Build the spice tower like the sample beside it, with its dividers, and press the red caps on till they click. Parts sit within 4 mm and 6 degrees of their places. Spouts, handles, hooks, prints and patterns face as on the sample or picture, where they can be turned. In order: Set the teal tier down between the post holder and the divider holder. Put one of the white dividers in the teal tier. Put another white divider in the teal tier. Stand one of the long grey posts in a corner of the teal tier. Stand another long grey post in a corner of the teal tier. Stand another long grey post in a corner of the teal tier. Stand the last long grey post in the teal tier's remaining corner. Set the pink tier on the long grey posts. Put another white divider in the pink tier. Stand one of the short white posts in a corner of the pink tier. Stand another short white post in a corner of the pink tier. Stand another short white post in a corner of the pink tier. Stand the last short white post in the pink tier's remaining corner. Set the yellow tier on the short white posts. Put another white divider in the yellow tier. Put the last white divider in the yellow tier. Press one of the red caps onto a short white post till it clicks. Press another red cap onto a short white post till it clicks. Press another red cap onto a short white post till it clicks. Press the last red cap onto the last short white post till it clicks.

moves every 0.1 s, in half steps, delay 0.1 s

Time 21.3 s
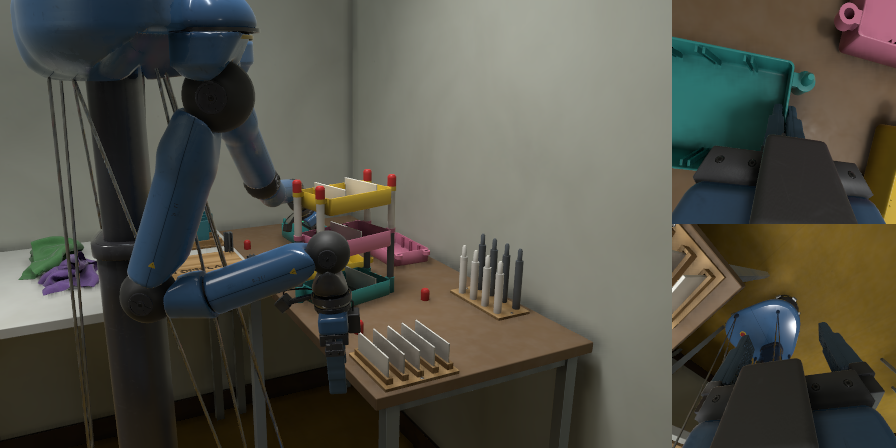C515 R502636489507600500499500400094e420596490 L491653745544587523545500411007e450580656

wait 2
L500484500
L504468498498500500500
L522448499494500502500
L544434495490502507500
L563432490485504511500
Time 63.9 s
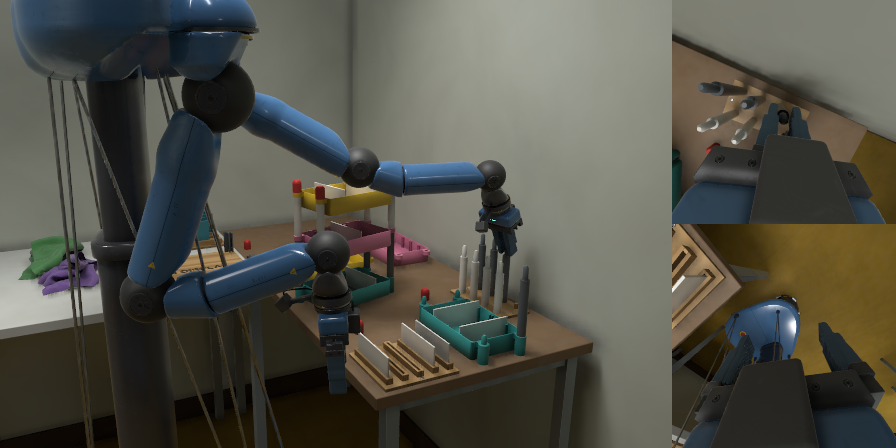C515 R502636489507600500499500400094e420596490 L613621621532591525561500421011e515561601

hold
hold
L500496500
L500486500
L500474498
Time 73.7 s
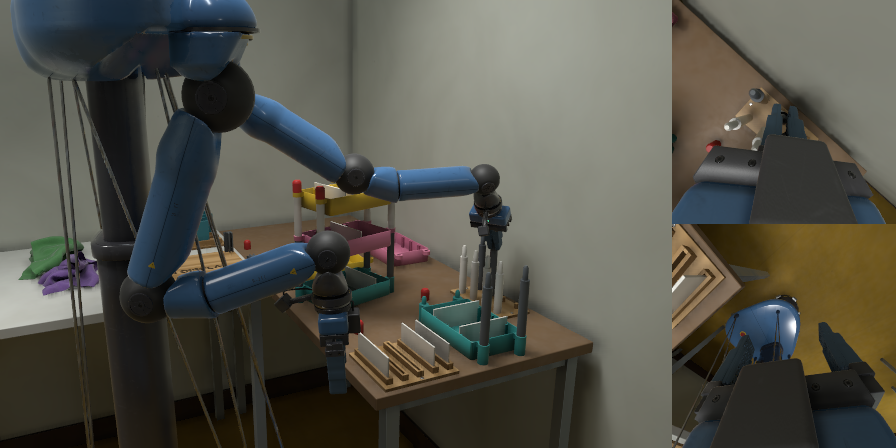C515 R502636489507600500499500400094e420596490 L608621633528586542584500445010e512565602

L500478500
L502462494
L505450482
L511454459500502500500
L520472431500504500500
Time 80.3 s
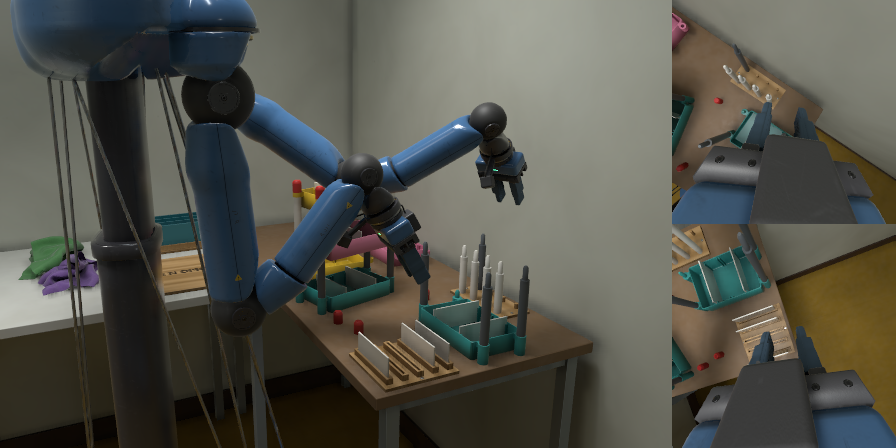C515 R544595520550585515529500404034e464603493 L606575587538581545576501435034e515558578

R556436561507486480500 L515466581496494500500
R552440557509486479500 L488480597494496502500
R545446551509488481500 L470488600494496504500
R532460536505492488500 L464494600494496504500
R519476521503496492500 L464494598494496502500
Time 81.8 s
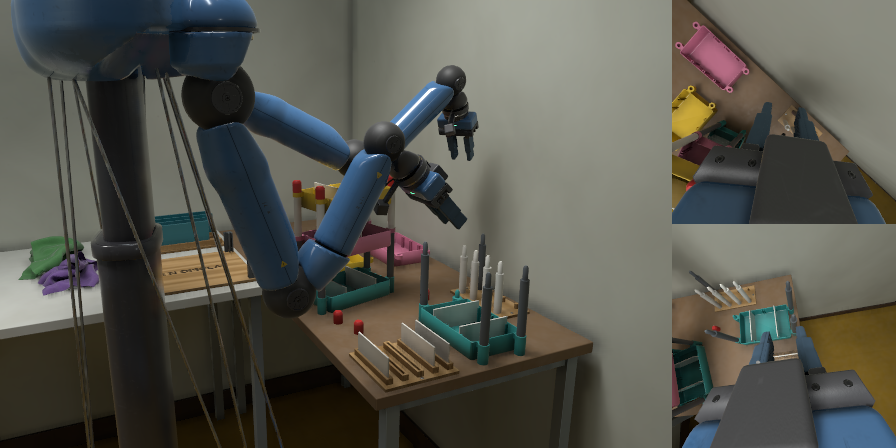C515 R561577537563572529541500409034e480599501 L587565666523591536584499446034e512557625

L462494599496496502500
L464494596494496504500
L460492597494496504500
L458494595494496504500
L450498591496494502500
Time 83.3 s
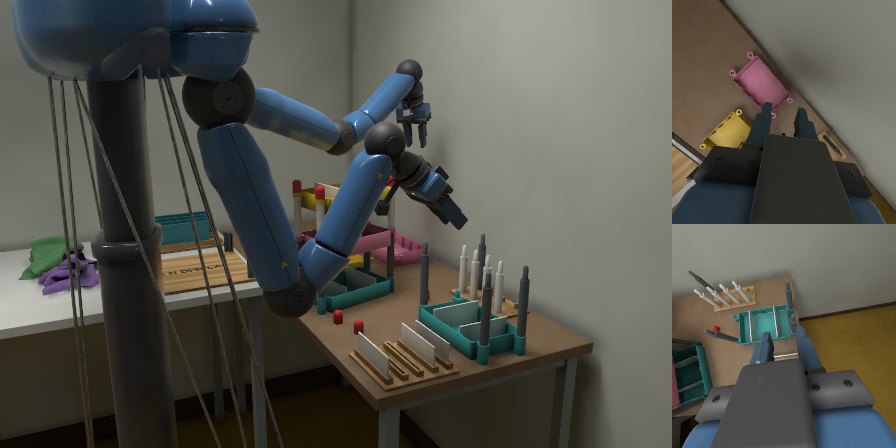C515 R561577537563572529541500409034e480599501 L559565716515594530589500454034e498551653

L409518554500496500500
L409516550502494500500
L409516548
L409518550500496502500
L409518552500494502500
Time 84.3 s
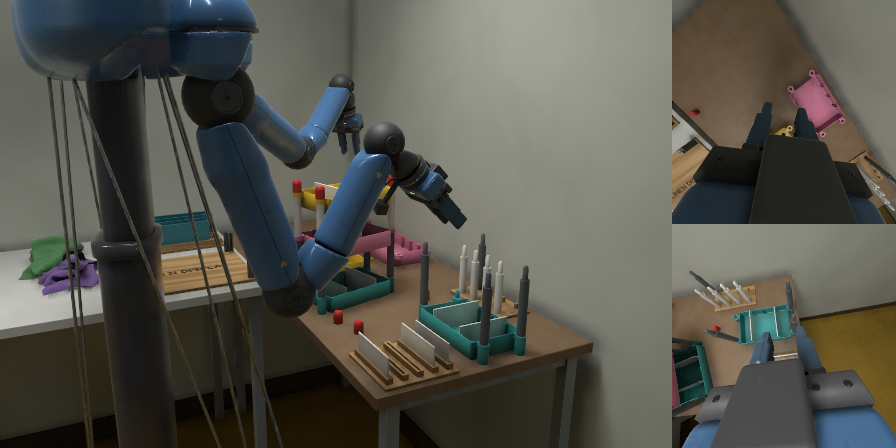C515 R561577537563572529541500409034e480599501 L508575746513594531593500462034e470561666

L442510532502496500500
L463506520
L483502509
hold
hold
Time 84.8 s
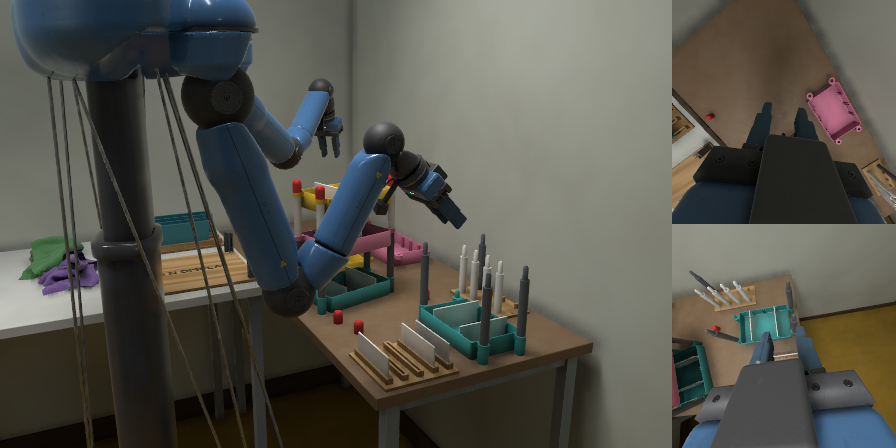C515 R561577537563572529541500409034e480599501 L497577752512594532593500464034e465562668

hold
B501501500
B505505500
B512512500
B520518500
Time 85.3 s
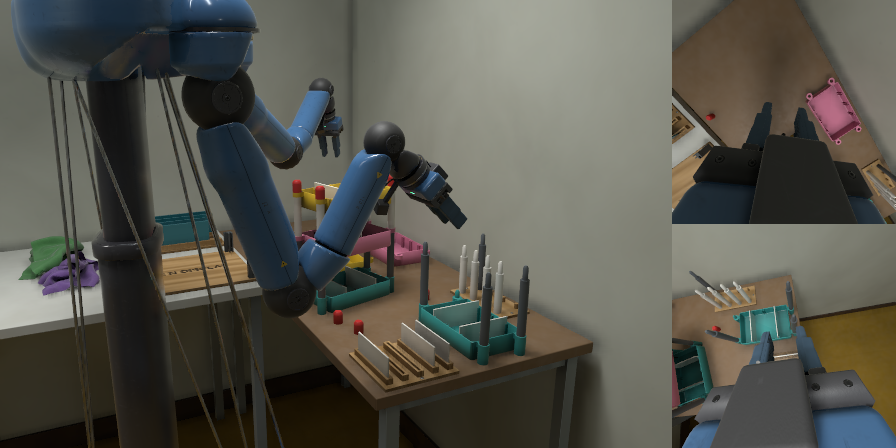C515 R561577538564572529541500409034e482599504 L497577753513594533593500464034e467562671

B526523501
B528525501
B526523500
B520518500
B511510500
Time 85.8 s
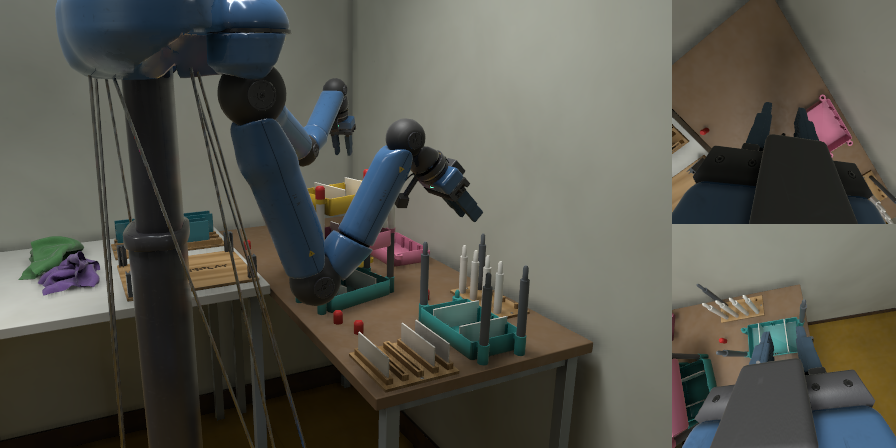C515 R574578555563572528541500409034e494599518 L510579769512594532593500464034e478562685

hold
hold
hold
hold
hold
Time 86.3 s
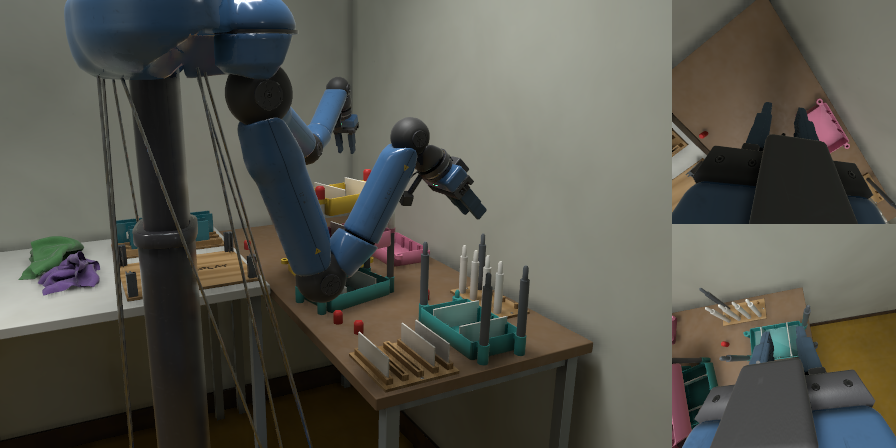C515 R574577554564572529541500409034e494599518 L510576769513594533593500464034e479562685

hold
hold
R498498498
hold
hold
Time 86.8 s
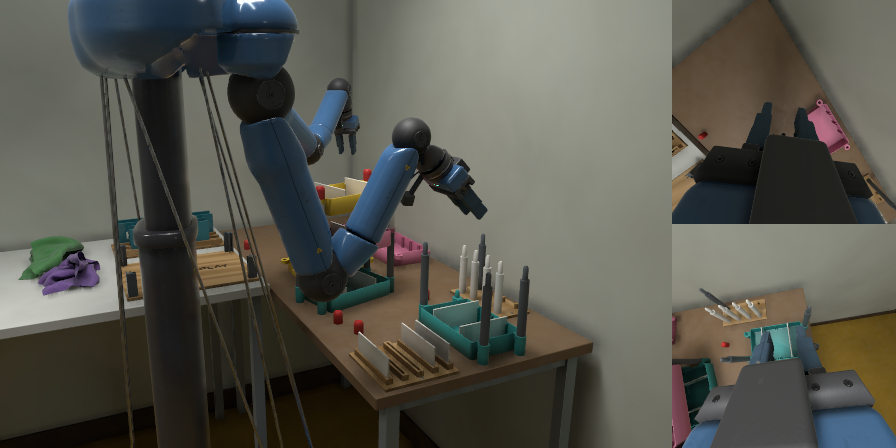C515 R575577555563572529541500409034e494599519 L511578770512594532593500464034e479562686

R505504514500498500500
R510510531500496502500
R518520555498494502500
R523526575498492502500
R526530587498490504500
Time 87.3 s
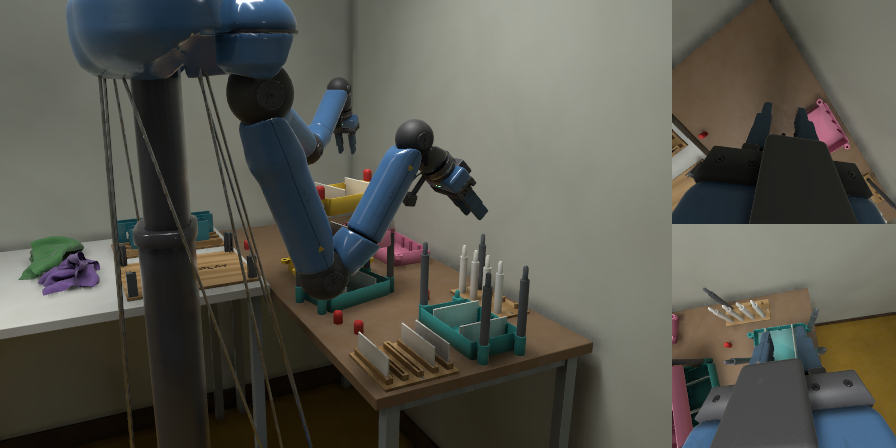C515 R578581564561573530545500411034e496598523 L511577770512594532593500464034e479562686

R528532592498488504500
R528534596498488504500
R528534596498488502500
R528534594498488502500
R528532594498488504500
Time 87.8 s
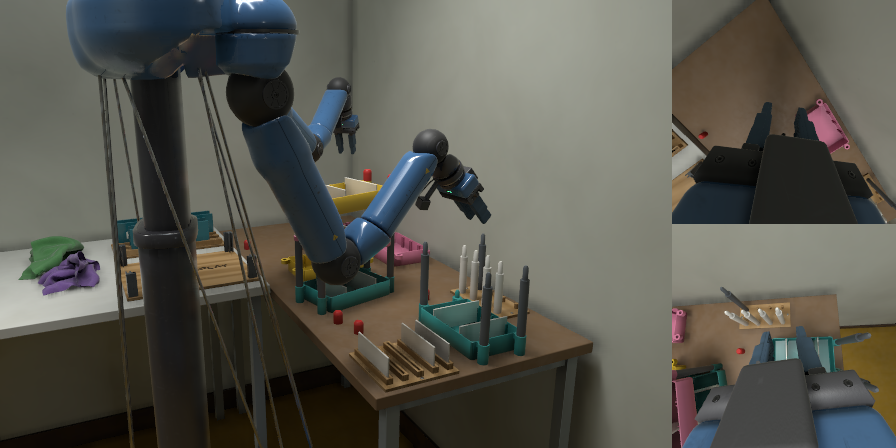C515 R586590590555576535554499416034e503593533 L511577770512594532593500464034e479562686

R530532594498488504500
R530532594498488502500
R528532594498488502500
R528532594498488504500
R528532594498490504500
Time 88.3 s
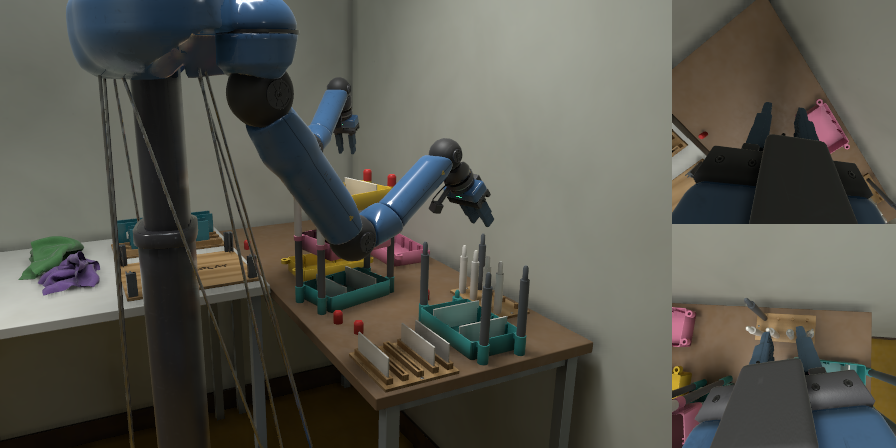C515 R595600617548579539563500422034e512583546 L511577770512594532593500464034e479562686

R528532594498490502500
R528530588498488502500
R525528581500490502500
R518520559500492502500
R510510535
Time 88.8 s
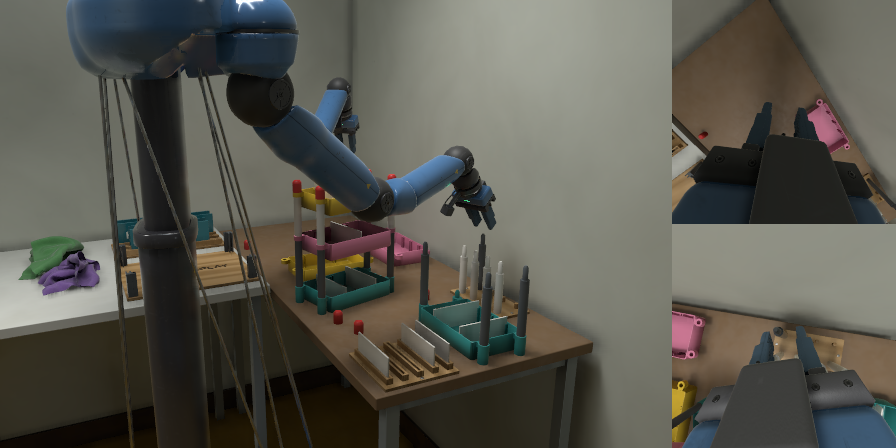C515 R602608641542581541570500429034e522565561 L511578770512594532593500464034e479562686

R505504518500498500500
hold
hold
hold
R502510500
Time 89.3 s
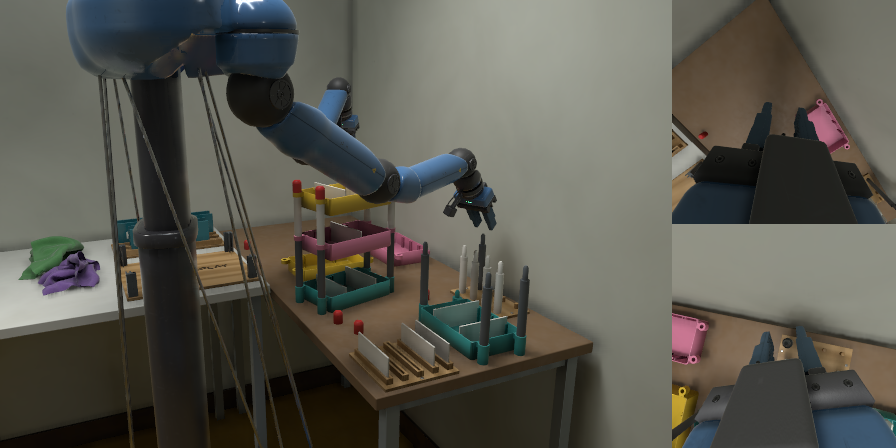C515 R603609644541581542571500430034e523562562 L511577770512594532593500464034e479562686

R502524502
R502536502
R500542500
R498536500
R500524500
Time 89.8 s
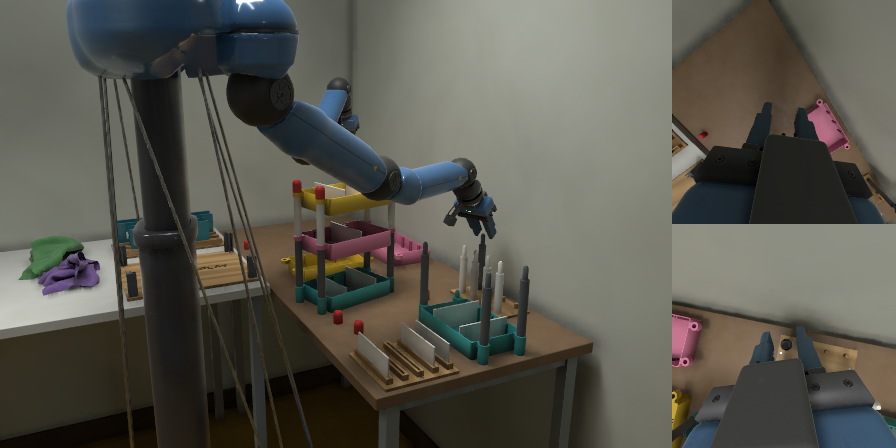C515 R604618644541581542571500430034e524559563 L511577770512594532593500464034e479562686

R500512500
hold
hold
R500500498500500500466
hold
R500498500
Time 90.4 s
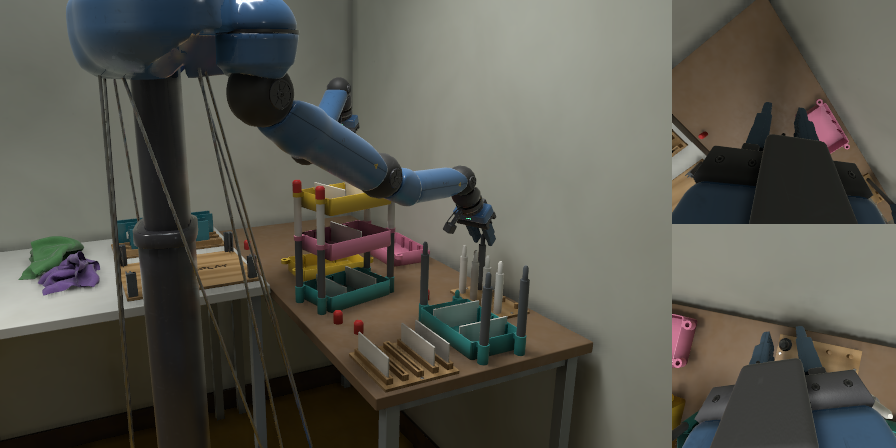C515 R604621644541581542571500430034e524559564 L511577770512594532593500464034e479562686

hold
hold
hold
R498498500
R500486500
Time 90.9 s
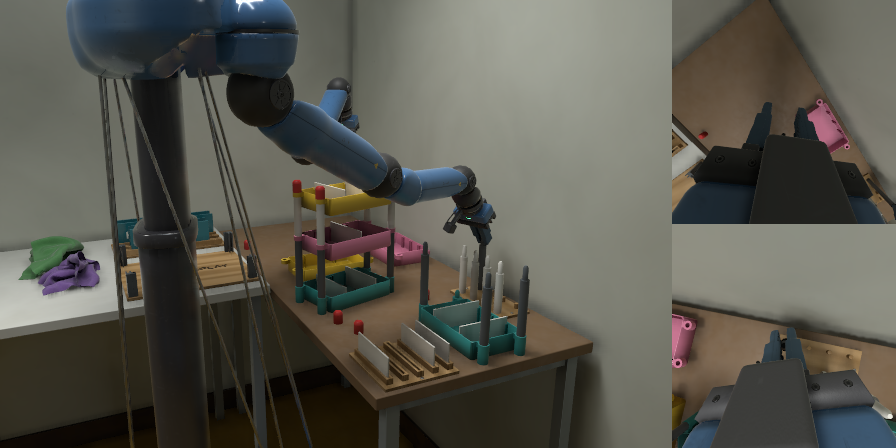C515 R603620645541581542571500430010e524559564 L511577770512594532593500464034e479562686

R500470498
R500450494
R497432488
R496420472502500498500
R495412458502502498500
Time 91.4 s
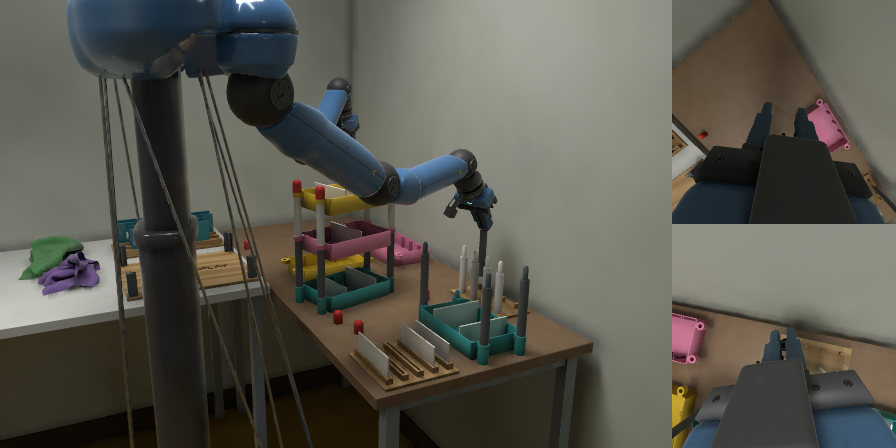C515 R603605641542580542571500430010e522565560 L511578770512594532593500464034e479562686

R495410452502502498500
R493410450502502498500
R484424445502504498500
R472440438
R456474431500502500500
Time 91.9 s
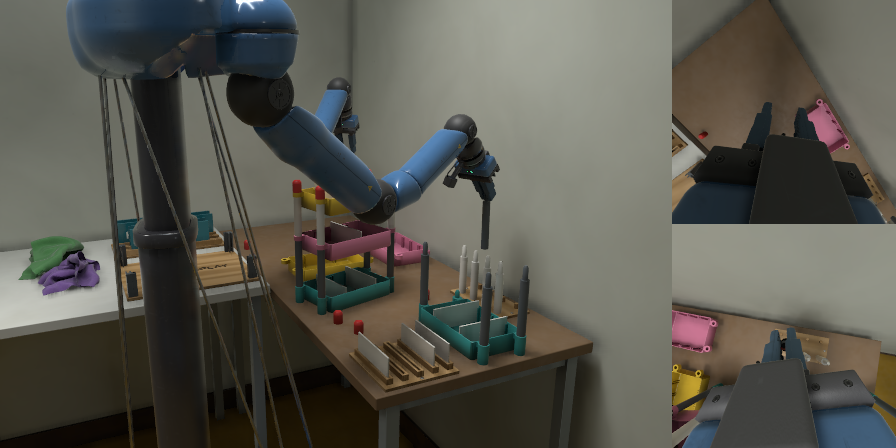C515 R599583627544579543570500428010e520573553 L511578770512594532593500464034e479562686

R445508427500504500500
R444544435
R446566445496502502500
R451574453496504504500
R458568463496504504500
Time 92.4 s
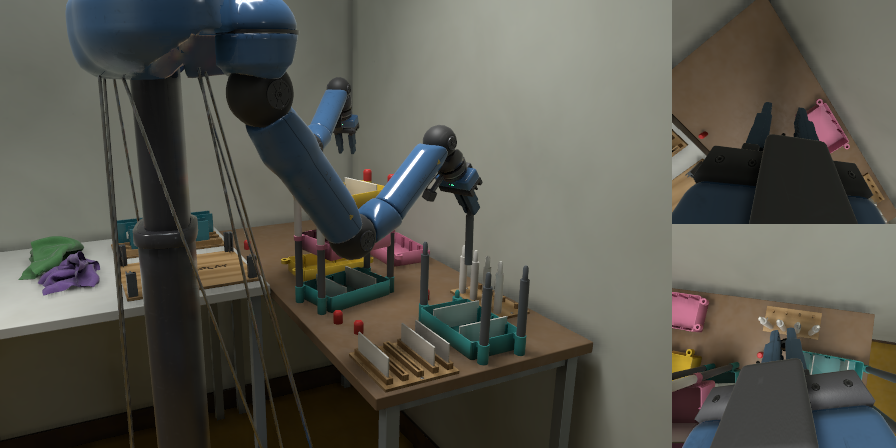C515 R584595610545580541567500426010e506589541 L511577770512594532593500464034e479562686

R472552476
R487534489
R498518496
hold
R500500500
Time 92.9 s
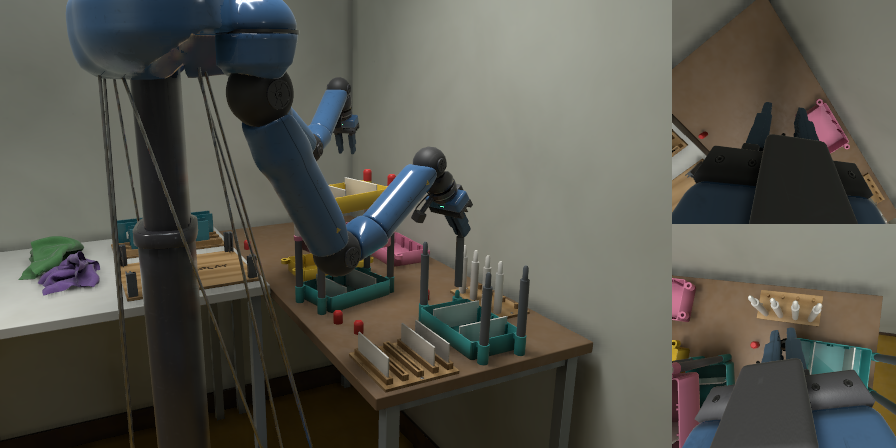C515 R580603607544581539567500426010e501593536 L511577770512594532593500464034e479562686

hold
hold
R498506500
R496512502
R496516502
R498518500
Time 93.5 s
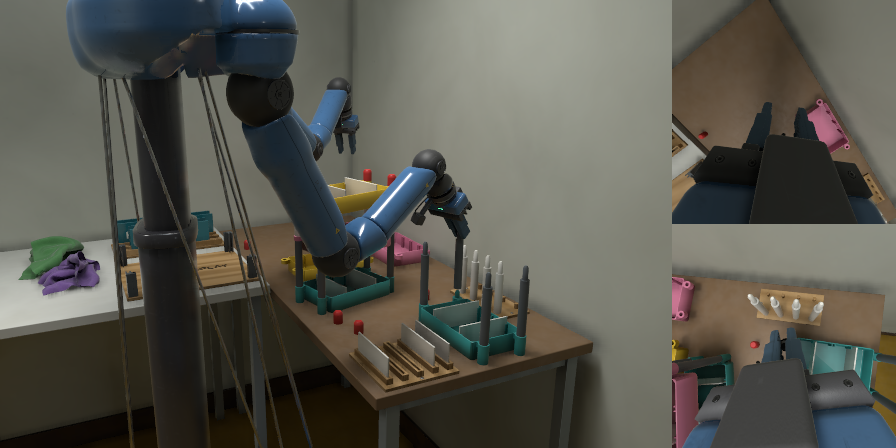C515 R579606607544581539567500426010e500593536 L511577770512594532593500464034e479562686

R500522500
R500524500
R500528498
R500536500
R502538500
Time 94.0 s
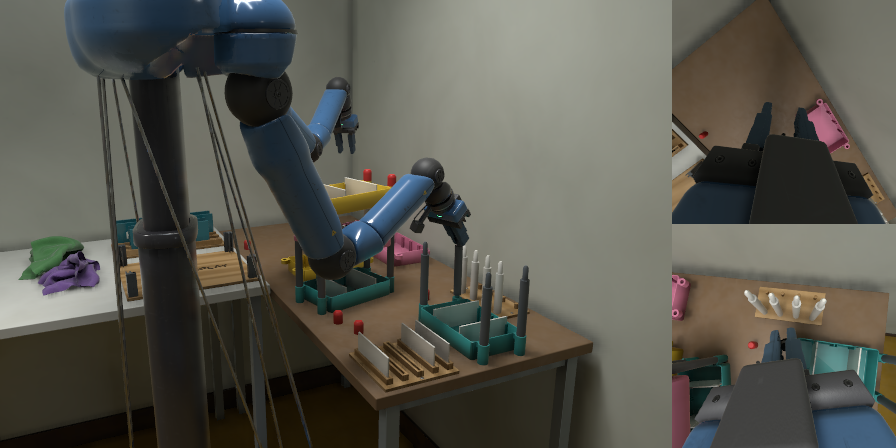C515 R579611607545580540567499426010e499594534 L510577770512594532593500464034e479562686

R502534500
R500530500
R500528500
R500516500
R500504500
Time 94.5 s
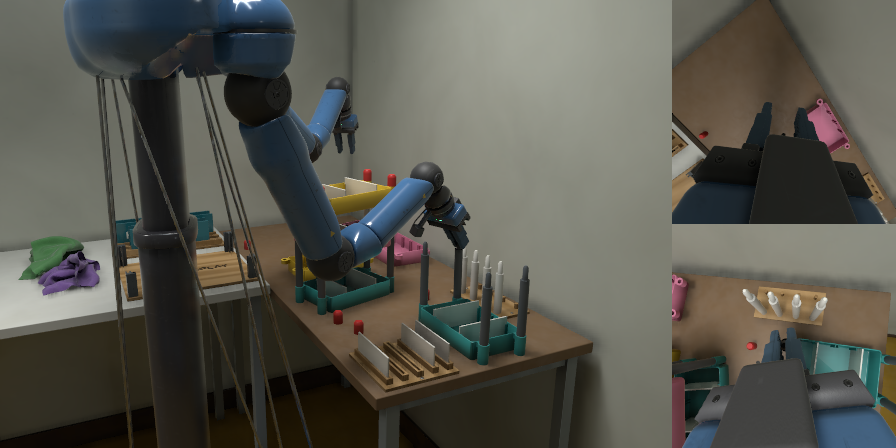C515 R579611607545580540567499425010e498594534 L510577770512594532593500464034e479562686

R500500500
hold
hold
hold
hold
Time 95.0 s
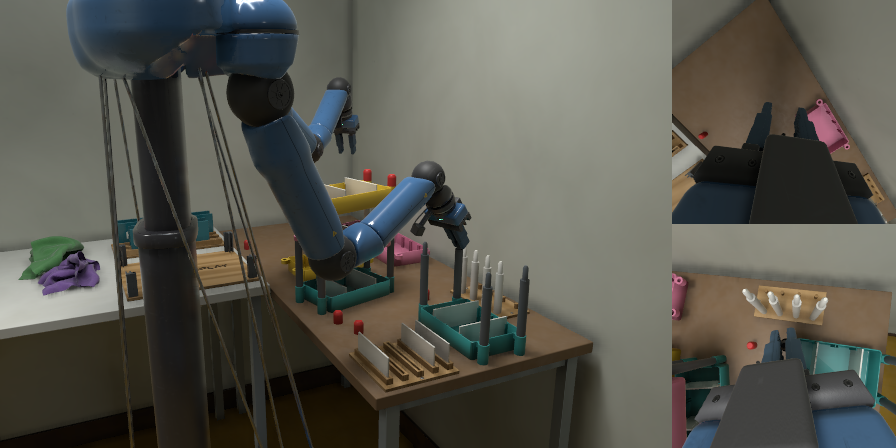C515 R580611607544580539567500426010e499594534 L511577770512594532593500464034e479562686

hold
R500500500500500502524
hold
hold
hold
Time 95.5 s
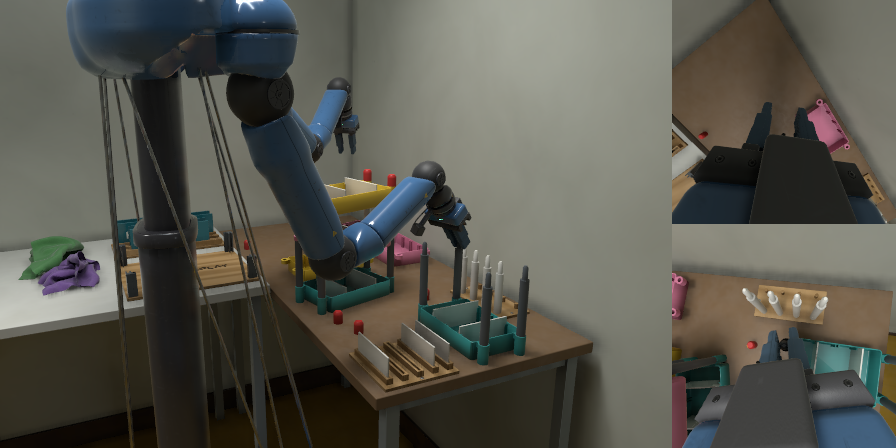C515 R580611607544581539567500426030e499594534 L511577770512594532593500464034e479562686

hold
hold
R500498498 L500502500
R500488498 L504510496500504500500
R500476498 L511522491500508500500
R496466492500502500500 L521546485502516500500
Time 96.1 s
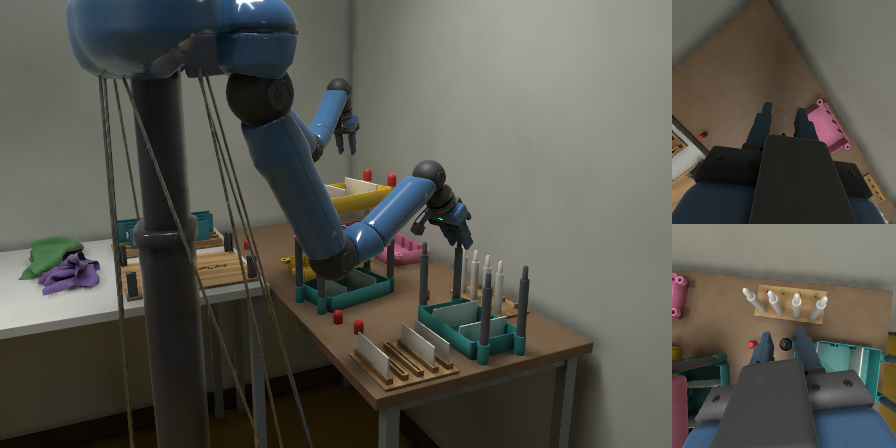C515 R579610607544581540567500426034e500594535 L511579769513594532593500462034e479563685

R491462481 L531570478502524498496
R481476457496506502500 L537582476502530498500
R472496434496510504500 L540586473502532498500
R465508418496512506500 L540586471502532498500
R460512410494512506500 L540586469504532498500
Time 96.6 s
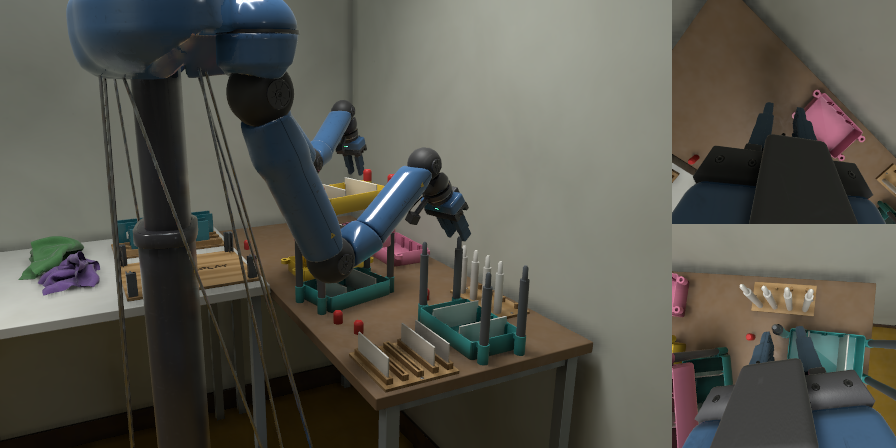C515 R574604596544582536563500422034e495597529 L521600763522593529580500440030e479573676

R460512408494512506500 L540588469504532498500
R460512408494512506500 L538590472502532498500
R460512408494514506500 L540588471502532498500
R460512408496514506500 L540588471502532498500
R460512410497512508500 L536584474502530498500
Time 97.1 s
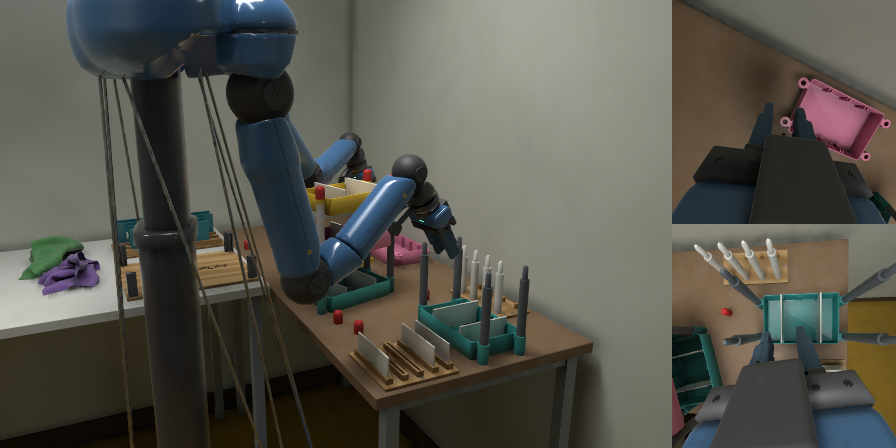C515 R563607571543586527553500415034e482602516 L532625755532592522557500418030e479579670

R460512410495512508500 L534574474502528498500
R463510414494512506500 L525554480502520498500
R465510422496512506500 L515534489500512498500
R474508442498510504500 L508516494500506498500
R484506465498506502500
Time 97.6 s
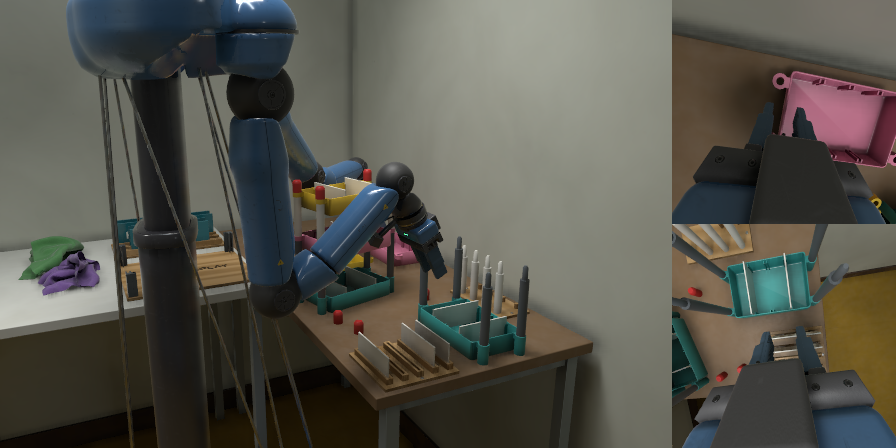C515 R552610548540590520543501410034e469603508 L540641749537591516540500408030e481579669

R491502485
R498500494
hold
hold
L500512500
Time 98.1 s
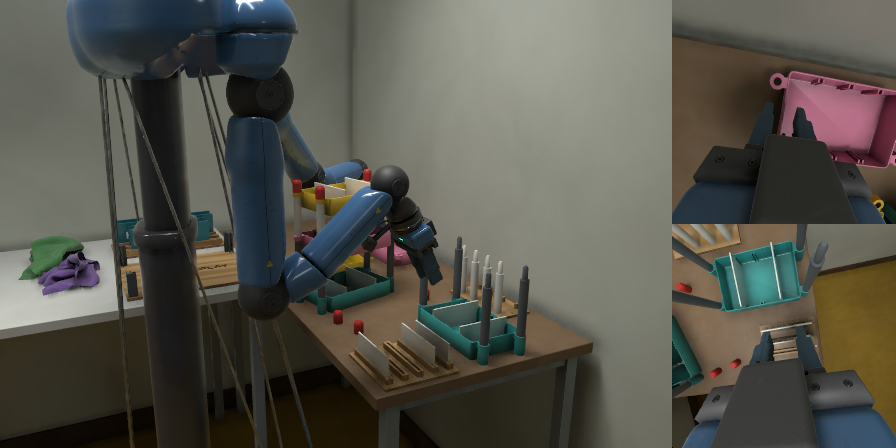C515 R551610545540590518541500409034e468603507 L540641749538591516540500408030e481579669

L502526500
L502540500
L502548500
L500542500
L500526500
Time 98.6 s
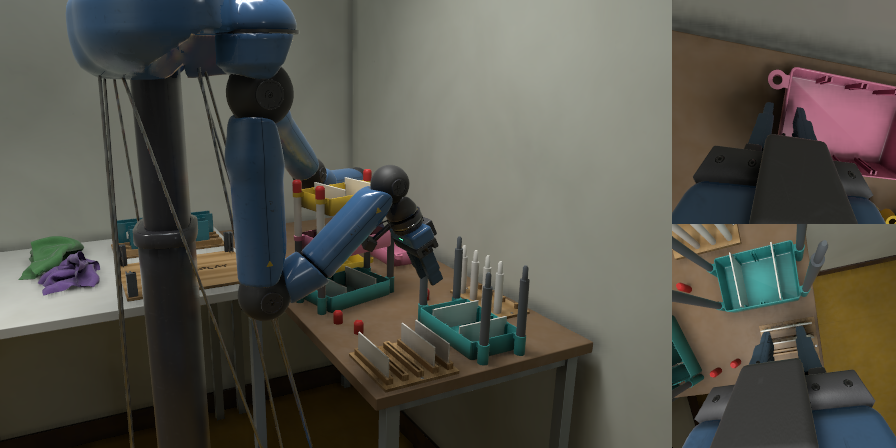C515 R551610545540590518541500409034e468603507 L540651749538591516540500408030e482576672

L498514498
hold
hold
R500500500 L500498500500500502470
hold
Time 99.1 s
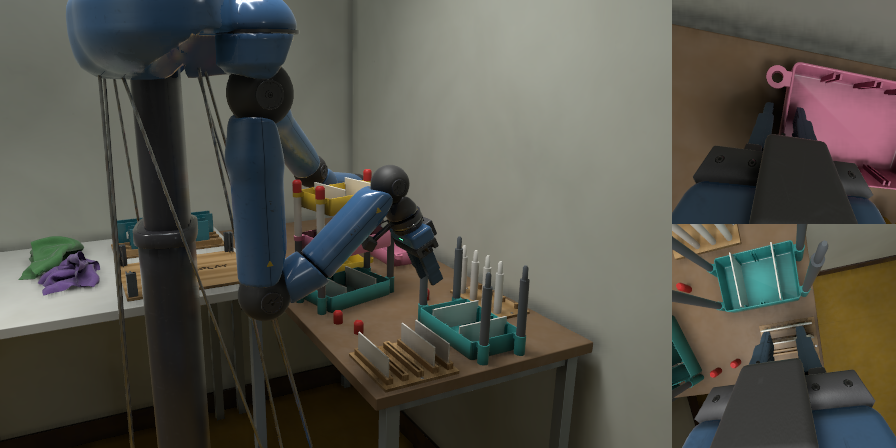C515 R551610545540590518541500409034e468603507 L540654749537591516540500408030e483575672

hold
hold
hold
hold
hold
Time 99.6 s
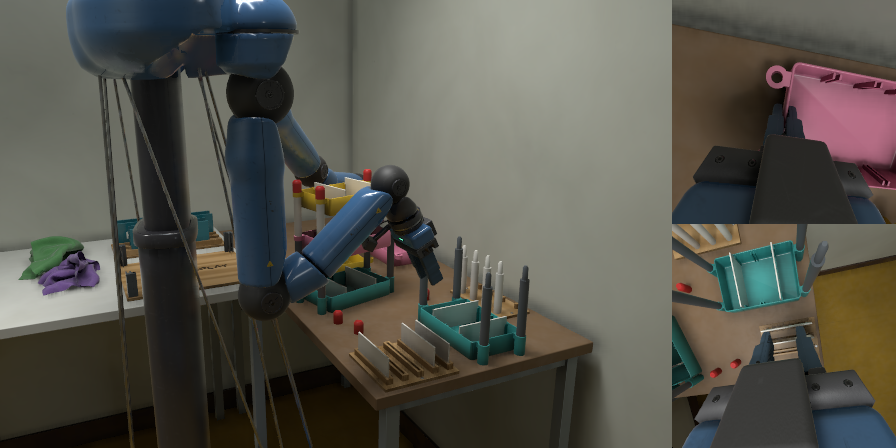C515 R551610545540590518541500409034e468603507 L540654749537592516540500408007e483575672

hold
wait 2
L500486500
L496472500500498500500
L480456501500492498500
L458446503498486498500
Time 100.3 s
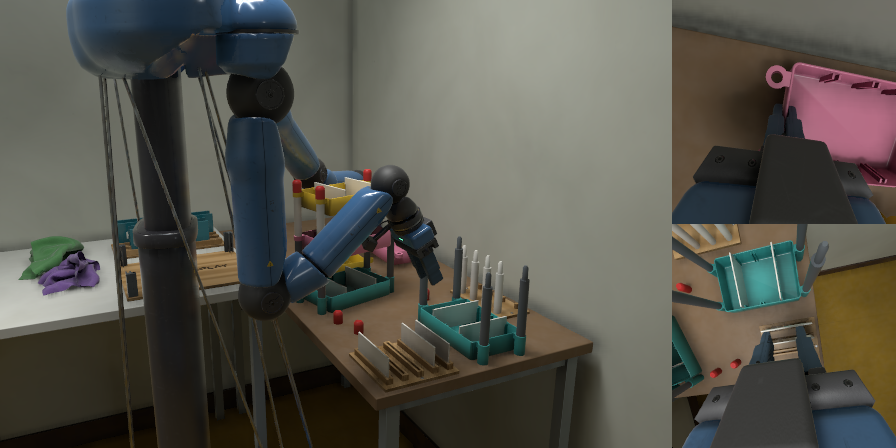C515 R551610545540590518541500409034e468603507 L538648750536591518542501409007e481579669

L434444506498478500500
L416450507500470500500
L408454508500466500500
L408454510498466500500
L408452510498468500500
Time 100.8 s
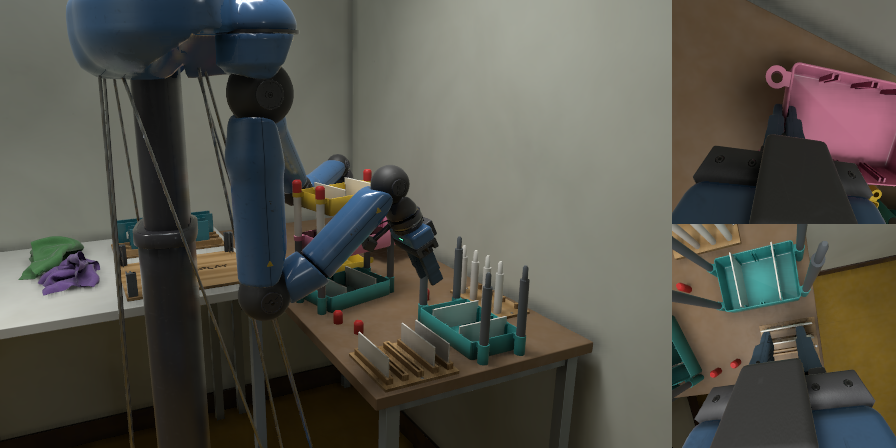C515 R551610545540590518541500409034e468603507 L516634752530591527566501425007e470588662

L408452510498468500500
L408452510498466500500
L408452510500466500500
L406454510500466500500
L406454508498468498500
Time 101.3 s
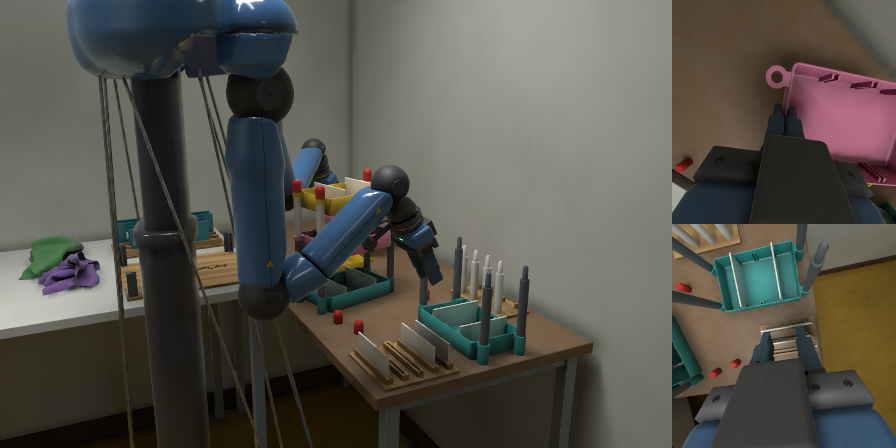C515 R551610545540590518541500409034e468603507 L490621755520592535586501449007e462591660

L408452508498468498500
L408452510500466500500
L408452508500466500500
L408452508498468500500
L408452508498468500500
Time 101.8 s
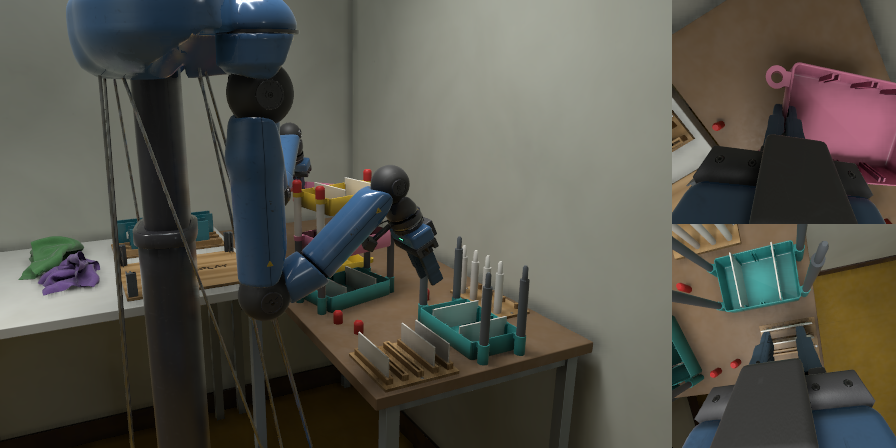C515 R551610545540590518541500409034e468603507 L464608757508592538598500478007e455589663

L410452508500468500500
L414456505500470500500
L422458505500472498500
L444468504500480498500
L466480502500488500500
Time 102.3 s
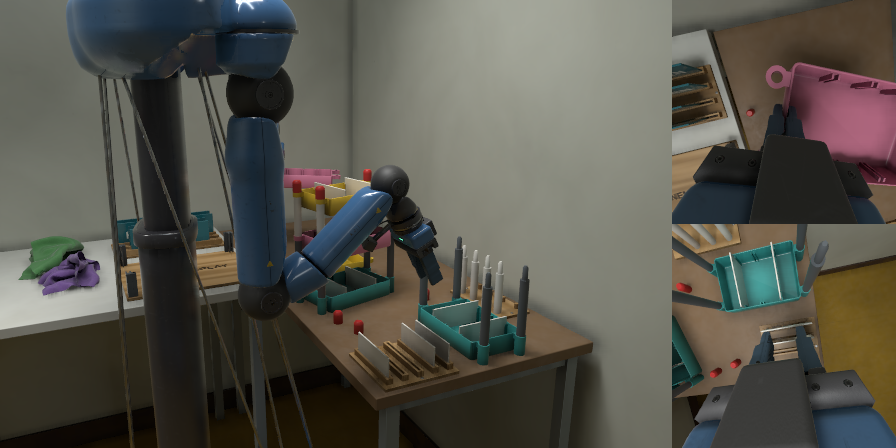C515 R551610545540590518541500409034e468603507 L442597759497592539600500506007e448585669

L486492499500494500500
L498496500
hold
hold
hold
R500492500e502492502 L500490500e500492500
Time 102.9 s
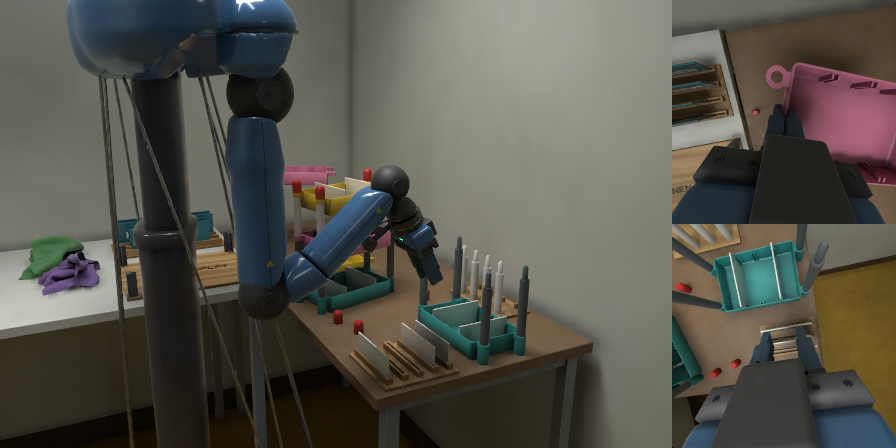C515 R551610545540590518541500409034e468603507 L441596760496592539600501508007e448585669

R500478500e502480502 L500476500e500478500
R500464498e502466502 L500464498e500466500
R500454498e504460502 L500452498e498458502
R500450500e508460503 L500446498e498456504
R500454500e506460504 L500452500e498458502
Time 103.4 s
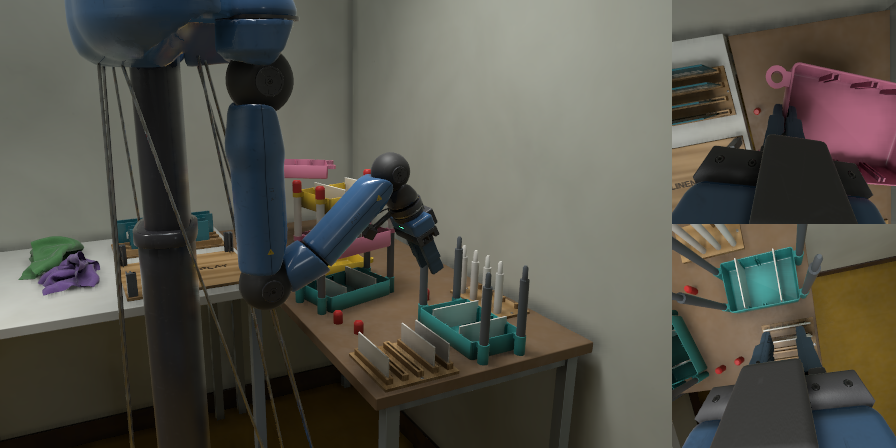C515 R551601545540590518541500409034e469595508 L441587760496592539600501508007e448575670

R500460498e502460500 L500460500500500498500e500460500
R500462498e500460500 L500462500e500462498
R500464500e500460500 L500462498e500462498
R500464500e500460500 L500462498e500462498
R498462498e500460500 L502460498e500462500
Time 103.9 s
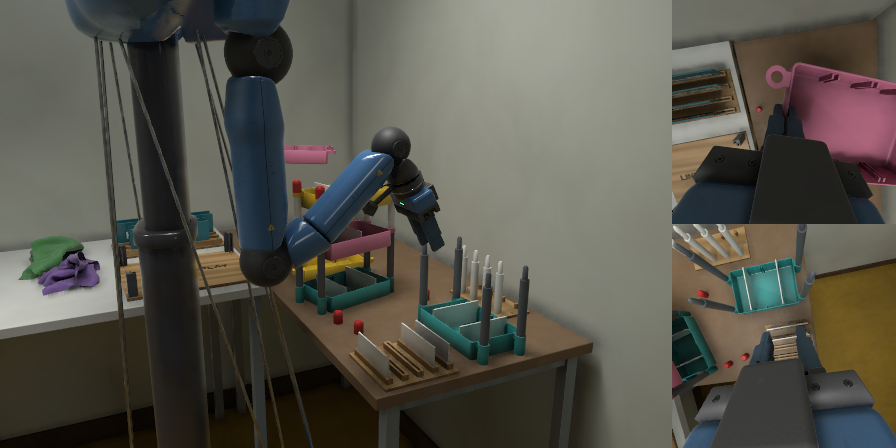C515 R551590545540590518541500409034e469584508 L441576760497592539600500508007e448565670

R498460498e502462500 L502458498e500460500
R500462500e500462500 L500460500e500462500
R500468500e498462500 L500466500e500462498
R500476500e492462497 L500474500e500466494
Re494478498 L500486498e500482494
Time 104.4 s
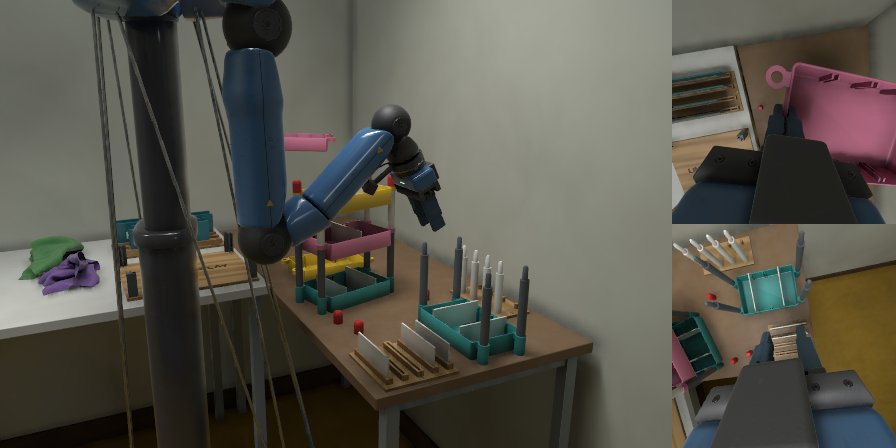C515 R551580545540590518541500409034e468573507 L441566760497592539600500508007e448554669

R500496498500500500500
hold
R500498500
hold
hold
